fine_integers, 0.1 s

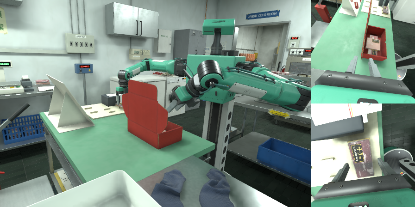R 380 -550 55, 0 0 -100, -99 16 0, 90. L 678 128 220, -9 -69 -72, -99 13 0, 35. Base. Camera 1260 537 427, -73 -63 -26, -66 75 4
37983,-54965,5523,-20288,23939,-47,9000,67790,12815,21963,16407,-18629,6642,3505,0,0,0

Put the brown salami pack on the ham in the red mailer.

38005,-54998,3897,-20271,23938,-56,9000,67798,12812,21955,16401,-18627,6649,3505,-8,10,-1
